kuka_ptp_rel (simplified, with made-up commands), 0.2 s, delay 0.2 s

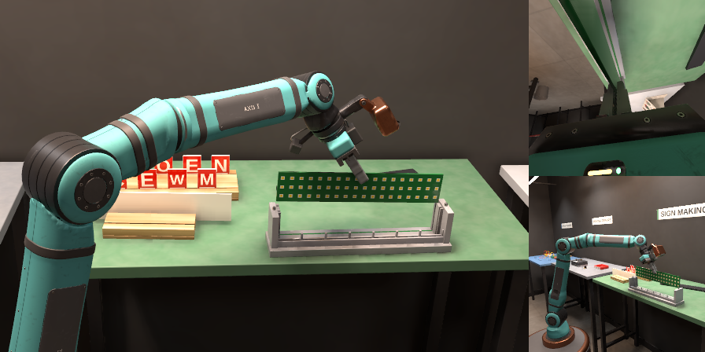R joints 63 9 84 -25 61 47, 344 -744 160, -13 -55 -83, 97 -23 0, 3. Base. Camera -909 -57 826, 85 -31 -43, -33 -94 3

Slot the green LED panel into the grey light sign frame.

PTP_REL {A1 -0.25, A2 -0.36, A3 1.36, A4 -1.47, A5 -1.64, A6 1.30}
GRIP(0.0)
